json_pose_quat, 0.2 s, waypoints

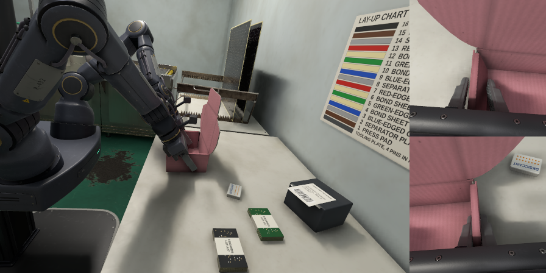R 529 -99 25, 60 3 -80, 5 -100 0, 9. L 523 95 34, 62 3 -78, 6 -100 0, 31. Base. Camera 447 -727 392, 16 91 -37, 98 -11 14
{"right": {"position": [0.529, -0.099, 0.025], "rotation": [0.008, -0.948, -0.024, -0.317], "gripper": 0.009}, "left": {"position": [0.523, 0.095, 0.034], "rotation": [0.008, -0.944, -0.027, -0.328], "gripper": 0.031}, "base": [0.000, 0.000, 0.000]}

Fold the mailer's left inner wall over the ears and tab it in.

{"right": {"position": [0.531, -0.099, 0.023], "rotation": [0.008, -0.945, -0.022, -0.327], "gripper": 0.008}, "left": {"position": [0.523, 0.099, 0.035], "rotation": [0.009, -0.945, -0.028, -0.326], "gripper": 0.003}, "base": [0.000, 0.000, 0.001]}
